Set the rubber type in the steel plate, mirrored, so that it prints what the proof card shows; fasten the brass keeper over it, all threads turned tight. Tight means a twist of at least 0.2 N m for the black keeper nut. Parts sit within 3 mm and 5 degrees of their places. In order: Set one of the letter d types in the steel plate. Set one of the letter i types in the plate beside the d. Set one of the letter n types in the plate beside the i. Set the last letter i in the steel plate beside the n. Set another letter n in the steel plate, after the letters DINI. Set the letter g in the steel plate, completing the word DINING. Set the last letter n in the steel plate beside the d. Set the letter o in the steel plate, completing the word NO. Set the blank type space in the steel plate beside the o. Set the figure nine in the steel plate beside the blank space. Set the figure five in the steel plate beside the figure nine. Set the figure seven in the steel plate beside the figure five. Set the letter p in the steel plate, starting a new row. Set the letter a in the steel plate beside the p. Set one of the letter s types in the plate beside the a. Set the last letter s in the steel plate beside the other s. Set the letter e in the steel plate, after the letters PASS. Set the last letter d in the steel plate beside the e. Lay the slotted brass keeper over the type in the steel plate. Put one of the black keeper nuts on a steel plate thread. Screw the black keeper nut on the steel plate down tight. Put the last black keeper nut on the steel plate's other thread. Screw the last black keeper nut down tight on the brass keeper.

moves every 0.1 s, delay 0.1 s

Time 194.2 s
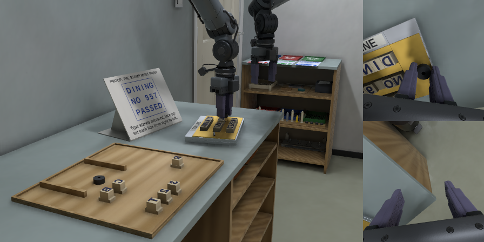C516 R577566627500600500587500549074e631470669 L534584571500600500578500563025e500468525

L500502500500556500500e500501499
L500502500500555500500e499504496
L500502500500555500500e499502497
L500502500500555500500e500499500
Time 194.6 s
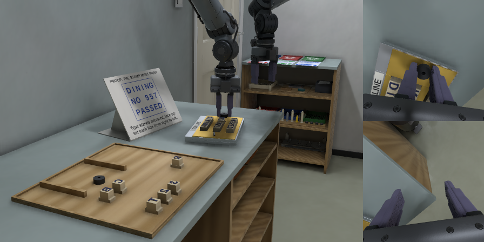C516 R577566627500600500587500549074e631470669 L534584571500600500599500485025e500468524

L500502500500556500500e500499501
L500502500500555500500e500500500
L500502500500555500500e500501499
L500502500500555500500e501497503
